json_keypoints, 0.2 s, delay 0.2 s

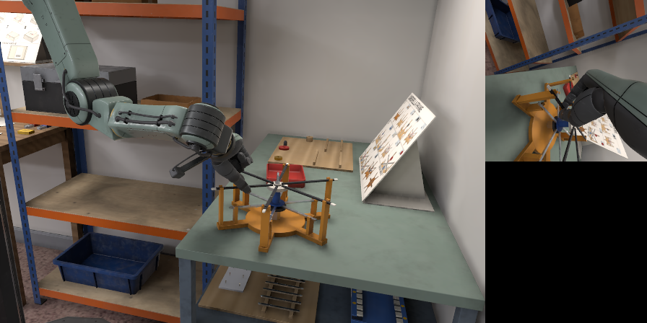R 456 -374 111, 57 -6 -82, 31 94 15, 0, tips 19 46 148, 22 67 150, 8 54 76, -14 51 68. Base. Camera 17 -1144 470, 46 83 -32, 88 -48 3
{"arm": {"points": [388.3, -367.1, 210.1, 453.1, -383.2, 109.9, 459.3, -364.4, 112.8], "thumb": [19.1, 45.6, 148.2], "index": [21.9, 66.6, 149.9], "middle": [8.1, 54.2, 75.9], "ring": [-13.7, 51.3, 67.6]}, "base": [0.0, 0.0, 0.000]}

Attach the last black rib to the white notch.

{"arm": {"points": [388.3, -367.1, 210.2, 453.1, -383.1, 110.0, 459.3, -364.3, 112.9], "thumb": [19.3, 44.2, 148.4], "index": [21.8, 68.6, 150.2], "middle": [8.1, 54.2, 75.8], "ring": [-13.7, 51.4, 67.5]}, "base": [-0.3, 0.0, 0.000]}
